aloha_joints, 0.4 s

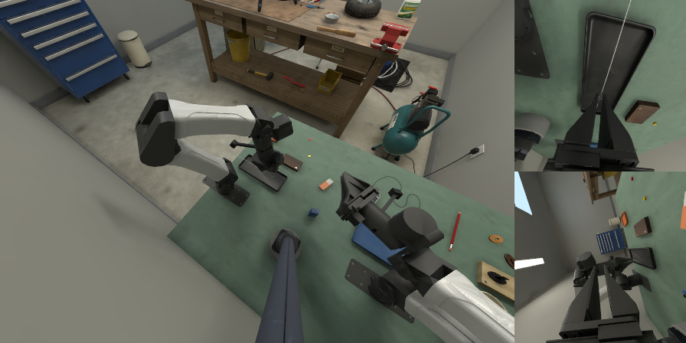R joints 57 -50 169 -22 80 -88, 238 -47 180, 38 92 -11, -9 -8 -99, 13. L joints 31 -28 142 59 77 -59, 192 216 47, 0 -27 -96, 100 -3 1, 9. Camera -105 37 628, 41 28 -87, 56 -83 0
[0.548, -0.497, 2.470, 1.025, 1.337, -1.034, 0.12, 0.999, -0.874, 2.946, -0.392, 1.390, -1.534, 0.17]

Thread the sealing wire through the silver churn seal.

[0.499, -0.474, 2.564, 0.910, 1.314, -1.081, 0.06, 0.999, -0.874, 2.947, -0.392, 1.390, -1.534, 0.17]
